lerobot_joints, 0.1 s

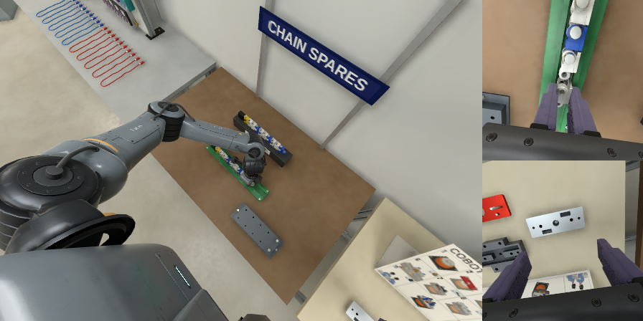R joints -59 123 1 107 -26 2 127, 340 -486 187, 0 0 -100, 0 100 0, 94. L joints 44 34 -81 83 -63 -34 39, 396 187 49, 0 0 -100, 100 3 0, 18. Torso joints 675. Base. Head 47 69. Camera 198 41 922, 25 26 -93, 73 -68 0
{"right_j1.pos": -59.0, "right_j2.pos": 123.4, "right_j3.pos": 0.6, "right_j4.pos": 106.7, "right_j5.pos": -26.1, "right_j6.pos": 1.5, "right_j7.pos": 127.0, "right_grip.pos": 100, "left_j1.pos": 43.7, "left_j2.pos": 34.3, "left_j3.pos": -81.5, "left_j4.pos": 83.0, "left_j5.pos": -63.3, "left_j6.pos": -33.6, "left_j7.pos": 38.9, "left_grip.pos": 20, "t1.pos": 674.6, "forward.pos": 0.0, "left.pos": 0.0, "turn_left.pos": 0.0, "pan.pos": 46.9, "tilt.pos": 68.7}

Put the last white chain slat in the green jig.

{"right_j1.pos": -58.9, "right_j2.pos": 123.4, "right_j3.pos": 0.6, "right_j4.pos": 106.7, "right_j5.pos": -26.1, "right_j6.pos": 1.6, "right_j7.pos": 127.0, "right_grip.pos": 100, "left_j1.pos": 43.4, "left_j2.pos": 36.0, "left_j3.pos": -81.4, "left_j4.pos": 83.7, "left_j5.pos": -62.7, "left_j6.pos": -33.2, "left_j7.pos": 37.9, "left_grip.pos": 0, "t1.pos": 674.5, "forward.pos": 0.1, "left.pos": -0.1, "turn_left.pos": 0.0, "pan.pos": 46.8, "tilt.pos": 68.7}
